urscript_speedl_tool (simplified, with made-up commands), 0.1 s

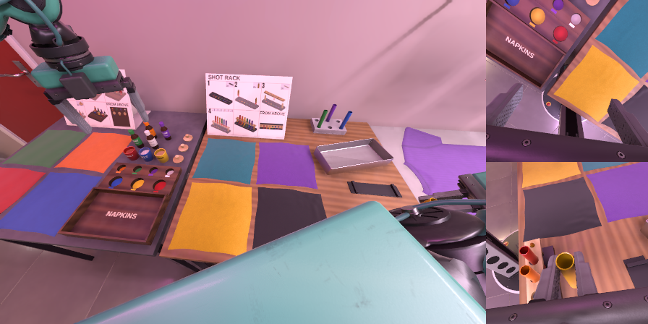R 480 394 183, -76 64 15, 18 -1 98, 19. L -291 226 308, 0 100 0, 94 0 35, 110. Base. Camera 1418, 0 77 64, 100 0 0

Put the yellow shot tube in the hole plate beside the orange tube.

right: speedl(in_tool([-0.025, -0.191, -0.001, 0.11, -0.01, -0.11]), a=5)
right: rq_move(220)
left: speedl(in_tool([0.000, 0.000, 0.000, 0.00, 0.00, 0.00]), a=5)
left: rq_move(0)
set_base([0.000, 0.000, 0.00])
